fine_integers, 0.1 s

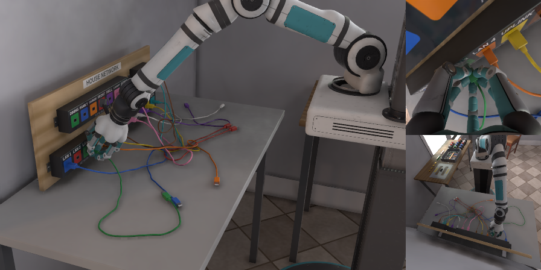R 779 248 65, 55 0 -83, -83 0 -55, 17, tips 0 -19 145, 13 -5 146, 9 12 144, -10 11 144, -12 -4 146. Base. Camera 76 1346 707, 28 -86 -41, -95 -32 3
77943,24779,6492,-18855,18942,-5715,1651,0,-1918,14508,1276,-469,14600,915,1165,14434,-964,1118,14444,-1235,-436,14629,0,0,0

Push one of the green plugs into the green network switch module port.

78497,24785,6566,-18956,19053,-5542,2167,0,885,12510,-2591,814,10833,-1432,-1910,11071,1413,-1952,11064,2653,852,10750,-5,20,-1
